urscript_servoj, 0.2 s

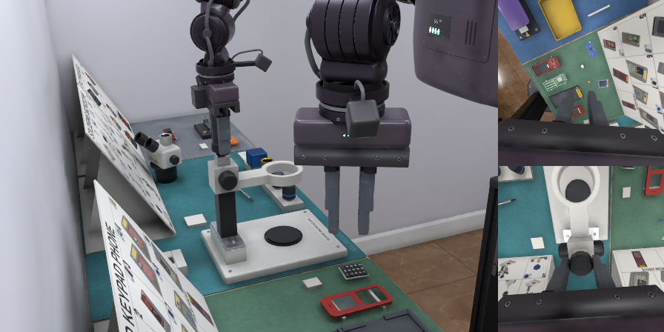R joints 110 40 -115 103 -75 12 151, 482 -186 246, 0 0 -100, -1 100 0, 35. L joints 128 51 -126 108 -78 21 23, 466 268 311, -1 0 -100, 88 -47 0, 20. Torso joints 822. Base. Camera 719 718 595, -28 -88 -39, -95 32 -4
servoj([1.9197, 0.6946, -2.0033, 1.7982, -1.3143, 0.2103, 2.6375]) # right
rq_move(174) # right
servoj([2.2363, 0.8848, -2.1946, 1.8783, -1.3687, 0.3620, 0.4066]) # left
rq_move(208) # left
set_torso([0.822])
set_base([0.000, 0.000, 0.0000])

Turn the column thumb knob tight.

servoj([1.9197, 0.7027, -2.0010, 1.8048, -1.3100, 0.2070, 2.6462]) # right
rq_move(144) # right
set_base([0.000, 0.000, 0.0001])
